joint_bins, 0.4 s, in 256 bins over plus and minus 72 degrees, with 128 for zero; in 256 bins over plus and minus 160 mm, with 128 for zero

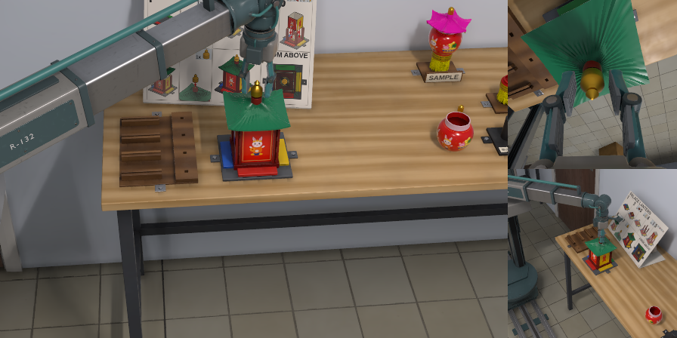R joints -34 96 147 147 0 -96 145, 670 421 200, 0 0 -100, 93 -36 0, 37. Torso joints 662. Base. Camera 458 -1062 1284, 11 74 -66, 99 -11 3

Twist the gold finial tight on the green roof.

128 128 128 128 128 128 60 98 128 128 128 128
